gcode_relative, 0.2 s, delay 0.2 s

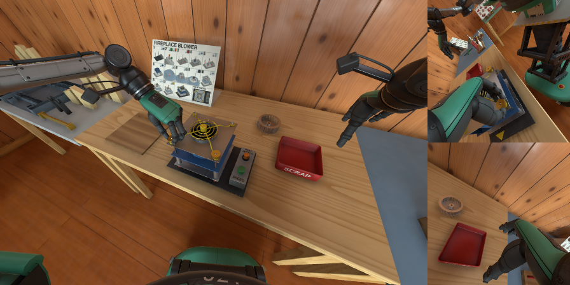R 441 -323 220, 0 0 -100, 82 -57 0, 96, tips 15 -12 123, 21 106 124, 4 106 125, -13 107 122, -28 104 102. L 434 163 167, 1 1 -100, 34 94 1, 18, tips 15 -31 124, 24 -63 125, 6 -65 125, -10 -40 61, -21 -40 55. Base. Head 4 41. Camera 140 6 486, 66 5 -75, 7 -100 -1

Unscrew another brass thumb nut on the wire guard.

T2 G91 G1 X0.0 Y0.0 Z0.0 A-0.4 B0.0 C20.4 S3.6
T2 M100 (little) -0.3 -0.3 -1.4
